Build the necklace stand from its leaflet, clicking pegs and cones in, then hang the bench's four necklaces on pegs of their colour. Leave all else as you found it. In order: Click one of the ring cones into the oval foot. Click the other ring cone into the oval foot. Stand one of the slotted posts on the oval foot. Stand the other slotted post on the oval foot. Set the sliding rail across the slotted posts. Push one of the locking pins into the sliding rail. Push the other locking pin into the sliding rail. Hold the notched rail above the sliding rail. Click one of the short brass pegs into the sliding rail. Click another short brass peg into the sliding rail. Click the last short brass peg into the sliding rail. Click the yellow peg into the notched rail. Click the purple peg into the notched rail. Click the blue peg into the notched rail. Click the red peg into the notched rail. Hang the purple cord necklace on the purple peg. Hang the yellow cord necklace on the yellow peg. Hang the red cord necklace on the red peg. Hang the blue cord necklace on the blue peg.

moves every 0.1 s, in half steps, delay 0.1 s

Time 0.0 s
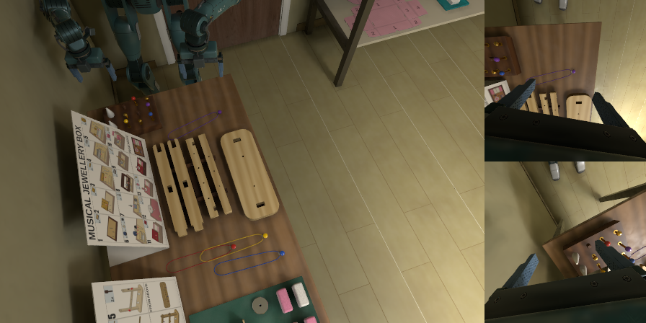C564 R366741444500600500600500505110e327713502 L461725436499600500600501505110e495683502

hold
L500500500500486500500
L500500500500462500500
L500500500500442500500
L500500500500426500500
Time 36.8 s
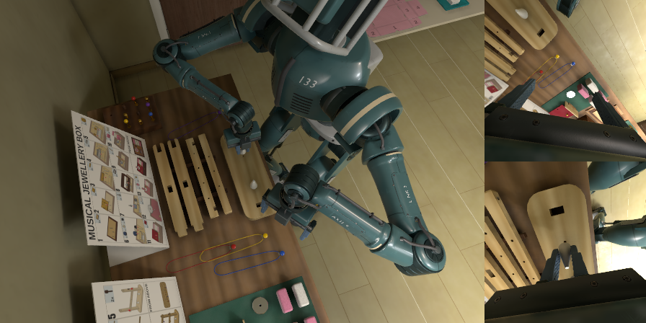C564 R496759382500600498595500531022e439701433 L523719308492599489580500440110e591689282

R500488500
R499506498
hold
hold
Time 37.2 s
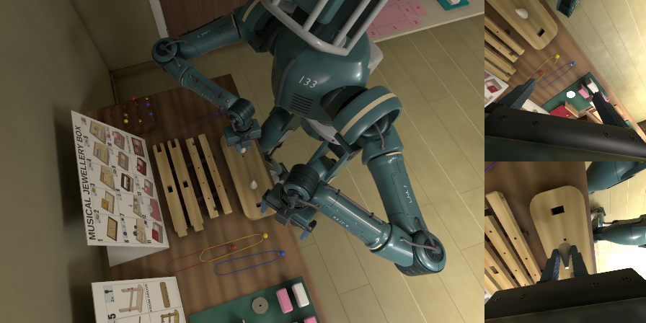C564 R496757382500600499595500531022e439699433 L523719308492599489580500440110e591689282

hold
R499512503483500496500
R498522507470500490500
R498524512465500488500
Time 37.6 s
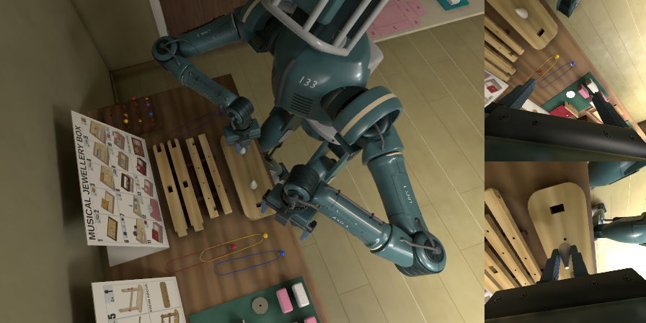C564 R496759382503600491595500531022e438700436 L523719308492599489580500440110e591689282

R498522507466500490500
R499522503468500491500
R501520502473500491500
R500518496485500495500
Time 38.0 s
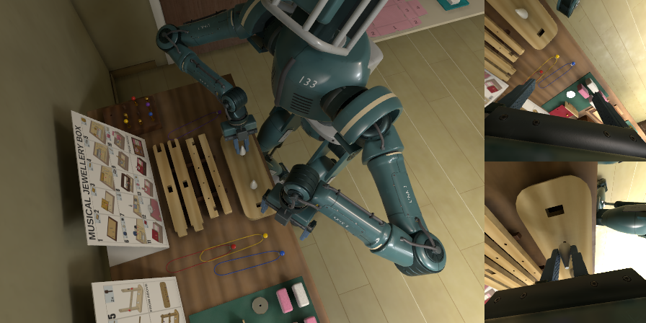C564 R495764384511593465595500531022e439707459 L523719308492599489580500440110e591689282

R502516488
R503520490
R500528496
R499530503502500499500
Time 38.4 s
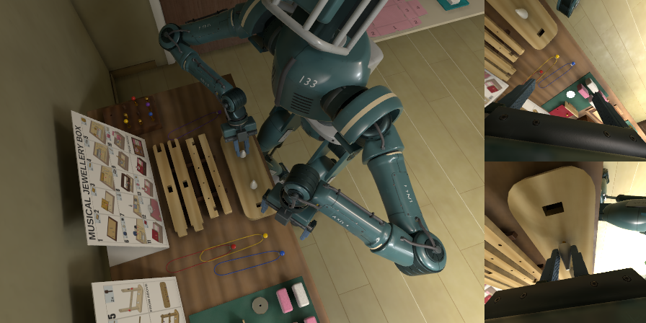C564 R496766381512591461595501532023e439708459 L523719308492599489580500440110e591688282

hold
hold
hold
R494510513
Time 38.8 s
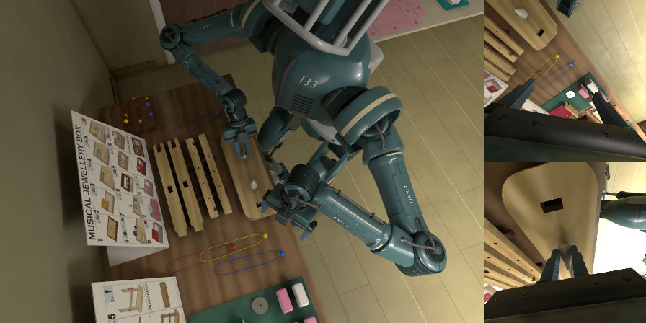C564 R496766380513590459595501532022e439709459 L523719308492599489580500440110e591689282

R494490513
R497470510
R501454502e489470489
R500458500e490470491
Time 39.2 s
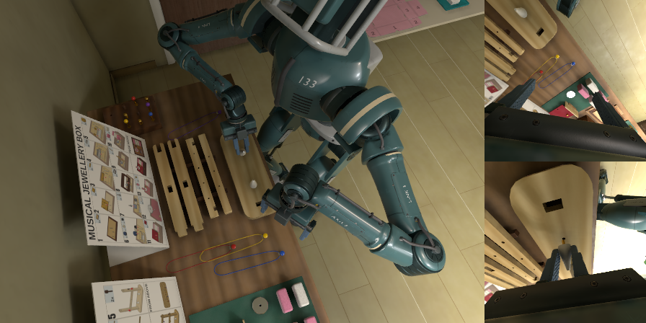C564 R496760382512592463595501532022e438705458 L523719308492599489580500440110e591689282

R500466500
R500486500
R500506500
hold
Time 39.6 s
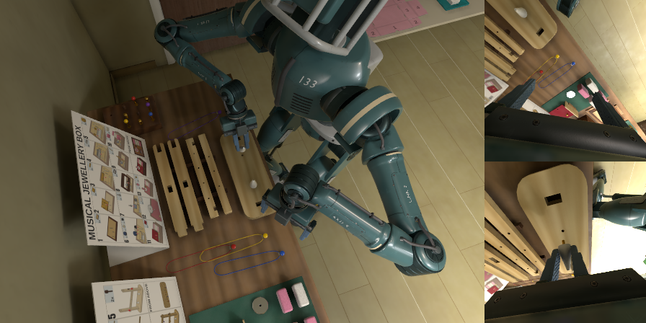C564 R496757382512592463595501532022e437703457 L523719308492599489580500440110e591689282

hold
hold
R499510503487500494500
R498520505475500491500
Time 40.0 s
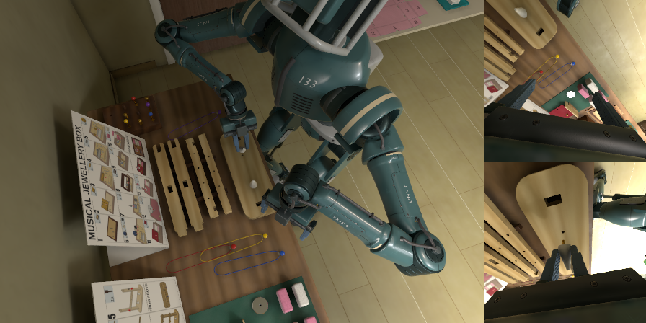C564 R496757382512592462595500532022e437703458 L523719308492599489580500440110e591689282

R498522507471500488500
R498520507471500488500
R498520505472500490500
R498520505472500490500
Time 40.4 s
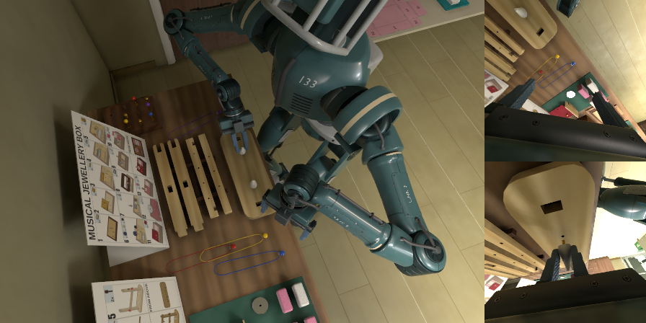C564 R495762384520580444595499532022e442707475 L523719308492599489580500440110e591689282

R499516503477500490500
R501514497483500494500
R502512488490500497500
R503512486
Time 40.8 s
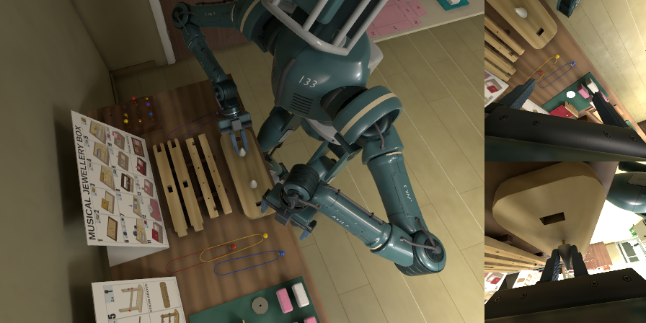C564 R495765383525568431595498532022e447709486 L523719308492599489580500440110e591689282

R501522491
R499530498
R497530503
hold
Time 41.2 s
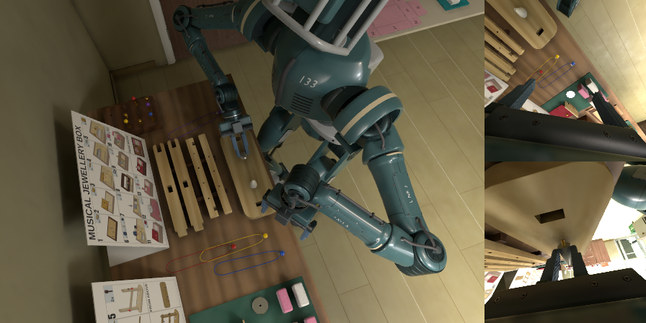C564 R496766381526566429594499533021e447711484 L523719308492599489580500440110e591689282

R495526509
hold
R495524509
R496508510
R494490511
R495470509
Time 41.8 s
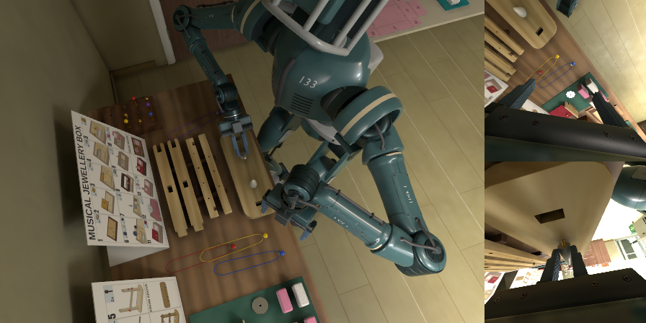C564 R496765382525568431595498532021e447710485 L523719308492599489580500440110e591689282

R500454504
R501456502e489474500
R500466500e491478499
R500488500e496490500
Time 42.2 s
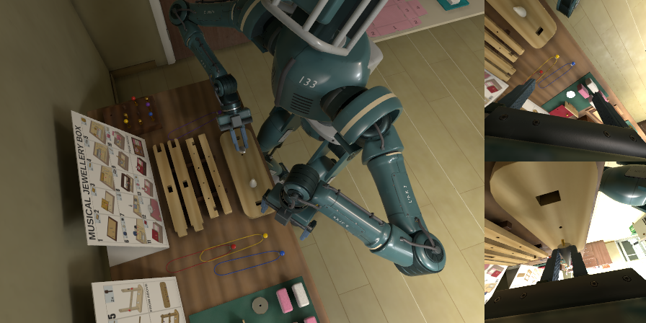C564 R495757383525569432595498532021e445705485 L523719308492599489580500440110e591689282

R500506500
hold
hold
hold
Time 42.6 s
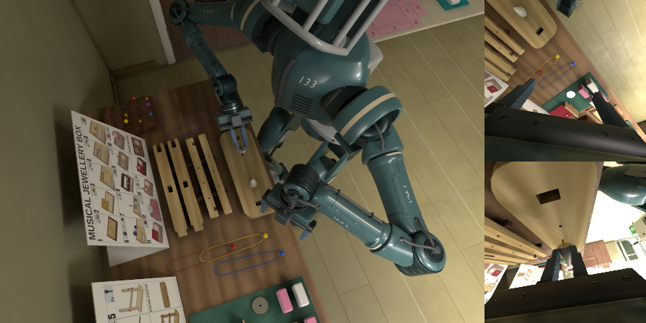C564 R495757383525569432595498532021e445705485 L523719308492599489580500440110e591689282

R479500485497500499500
R455500468495500498500
R437498456493500498500
R431498452493502498500
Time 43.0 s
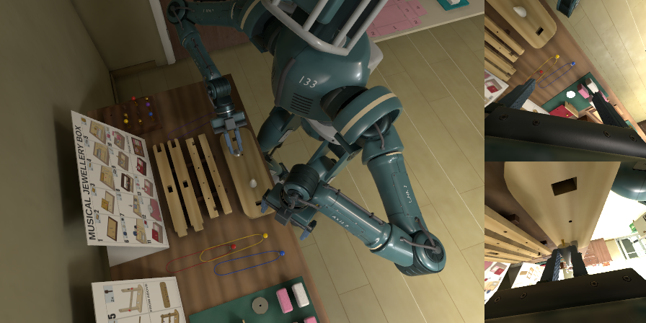C564 R489757378525567430595498532021e444704484 L523719308492599489580500440110e591689282

R429498451493502498500
R428498449491500499500
R428498449492500501500e478462455
R429498451493500498500e478458451
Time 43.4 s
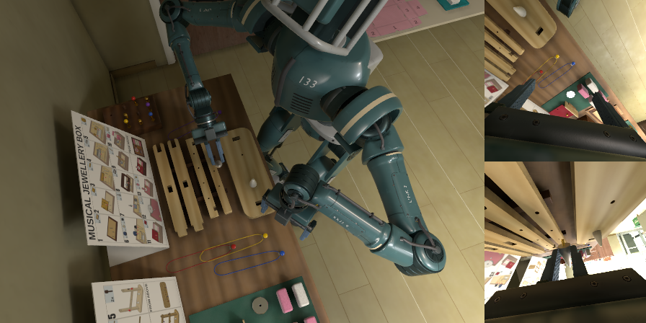C564 R474757367526563426595499532021e440698477 L523719308492599489580500440110e591689282

R430500454493500498500e484470455
R429502457494502500500e494502474
R433504466496502500500
R441508476
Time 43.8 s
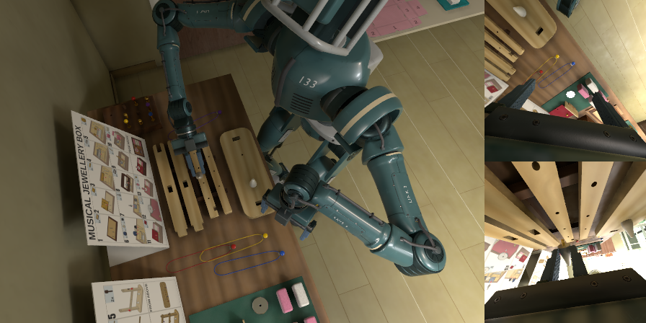C564 R458757357525559423595500531021e436693468 L523719308492599489580500440110e591689282

R448508482
R457508485
R476506492
R493502498
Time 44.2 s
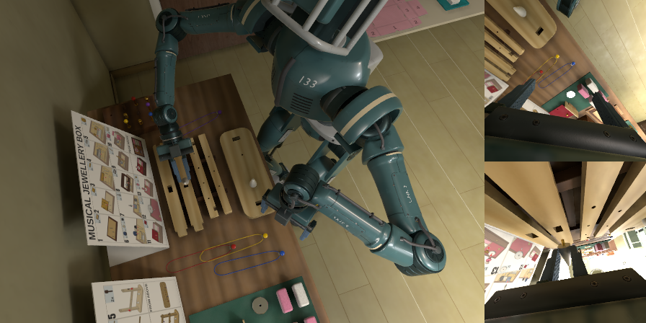C564 R447759353526559423595500531021e438701467 L523719308492599489580500440110e591689282

hold
R500500500
R500502500
R501510497500498500500
R502520495
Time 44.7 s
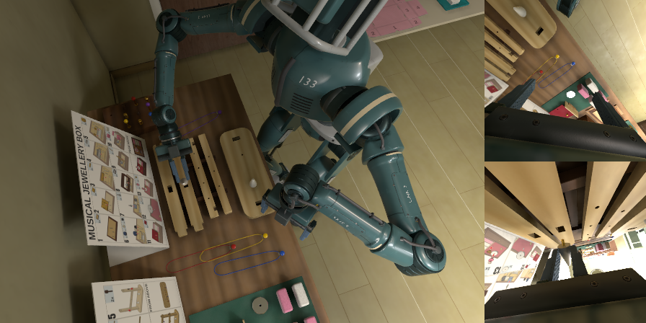C564 R447760353525559423595500531021e438702466 L523719308492599489580500440110e591689282

R502524495
R499520498
R498516501
R499512503
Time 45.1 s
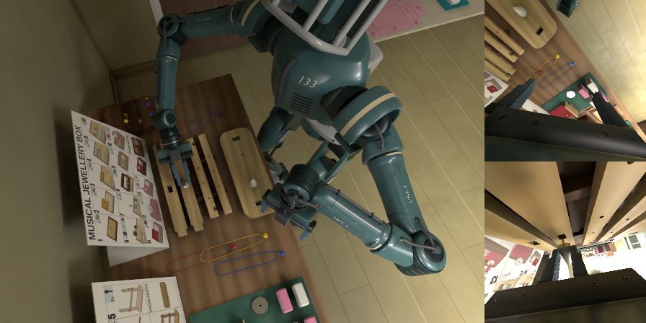C564 R448764353526559423595500532021e439704465 L523719308492599489580500440110e591689282

R499512503
R500510504
R500512504
hold
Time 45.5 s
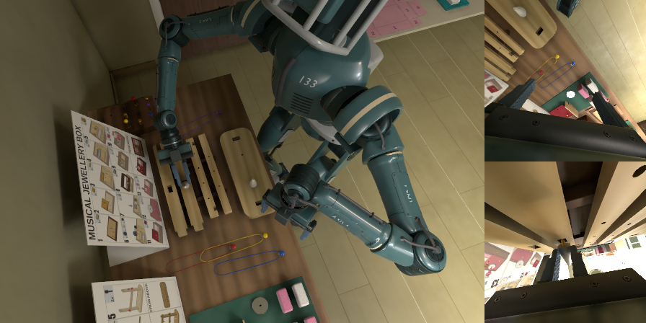C564 R447765353526558423595500532021e439706466 L523719308492599489580500440110e591689282

hold
hold
R500510500503500501524
hold
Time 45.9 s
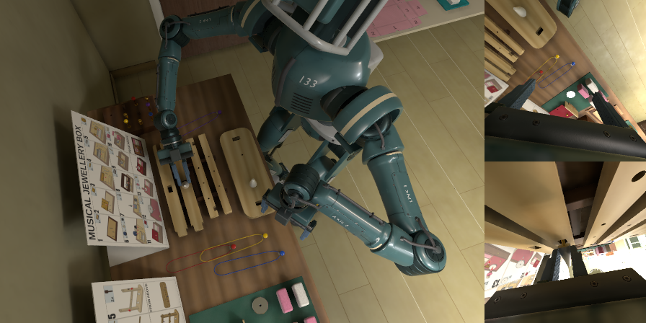C564 R447765353526558423595500532021e439706466 L523719308492599489580500440110e591689282

R500508500
hold
hold
hold
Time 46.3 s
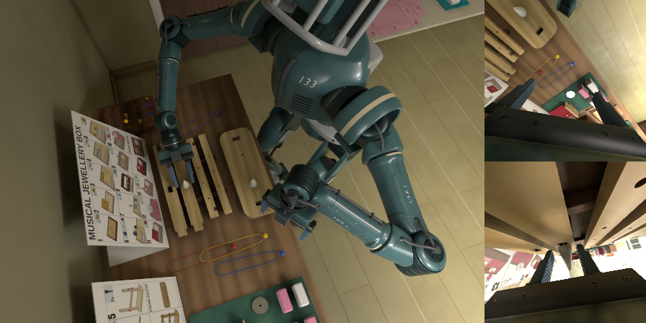C564 R447767353526559423595500532045e439706466 L523719308492599489580500440110e591689282

hold
hold
R501498497520504503500e478440466
R503496497542510507500
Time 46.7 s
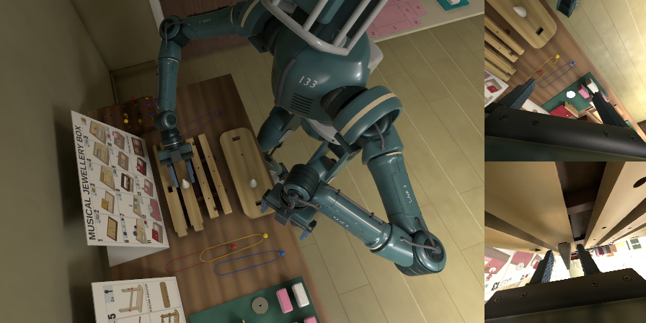C564 R448767353525563426595499531045e437702463 L523719308492599489580500440110e591689282

R499492498553514509500
R499494503558516509500
R496490501561518512500
R498488501563518512500
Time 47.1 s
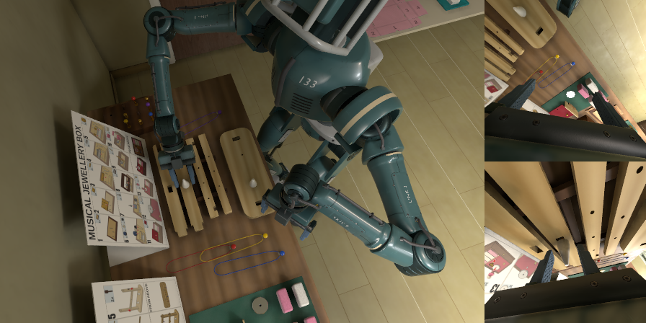C564 R447765353513587452598497521045e434684449 L523719308492599489580500440110e591689282

R501486502563518512500
R501486504563516512500
R503486503549512509500
R503492503523506504500
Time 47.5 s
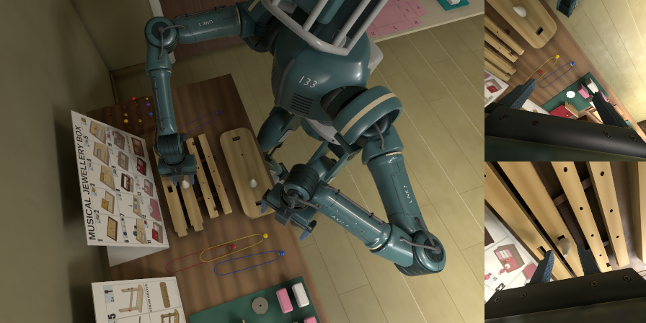C564 R447762353500600498600500507045e441673422 L523719308492599489580500440110e591689282

hold
hold
hold
R500512500
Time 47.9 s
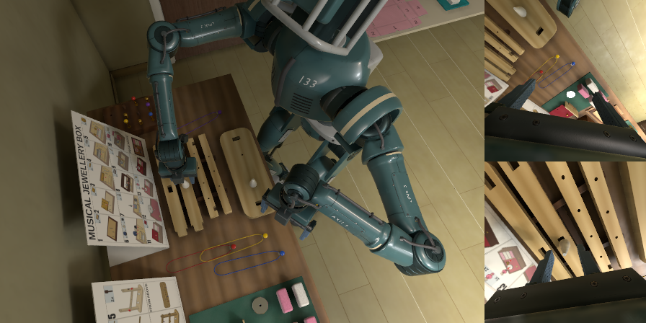C564 R447762354500600500600500506045e442673421 L523719308492599489580500440110e591689282

R499524503
R499528503
R499524503
R498514501
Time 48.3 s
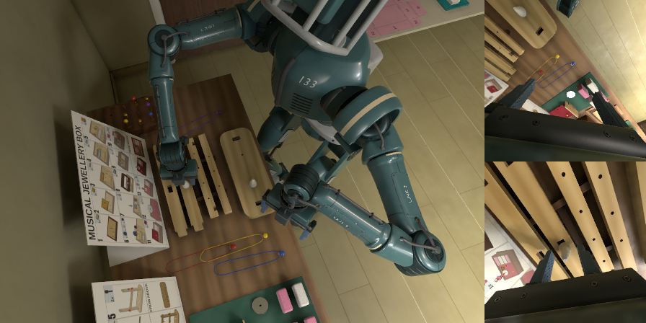C564 R447767354500600500600500506045e441676421 L523719308492599489580500440110e591689282

Re502498495
hold
R502498499500500500460
R500500500500500500460
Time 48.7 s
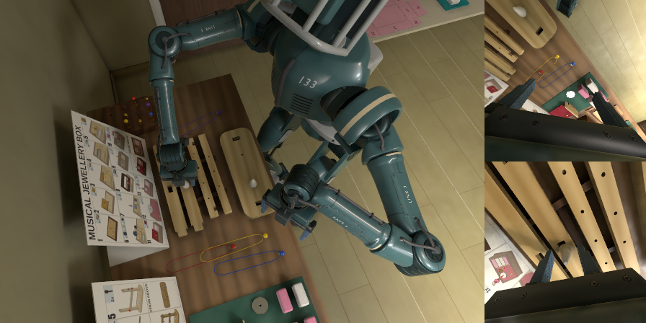C564 R447767354500600500600500506041e442676420 L523719308492599489580500440110e591689282

R500500500500500500460
hold
hold
hold
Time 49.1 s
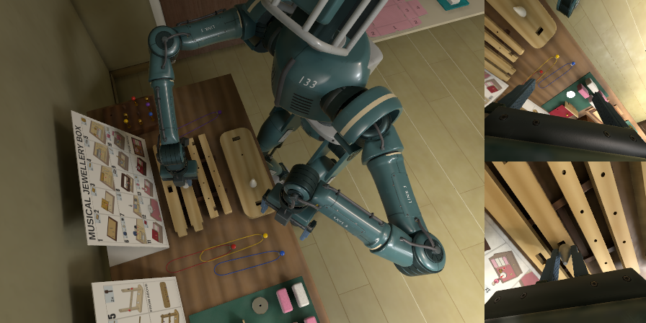C564 R447767354500600500600500506022e442676420 L523719308492599489580500440110e591689282

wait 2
R500474500
R506450504
R528450517500504500500
R554466532502508499500e498460518
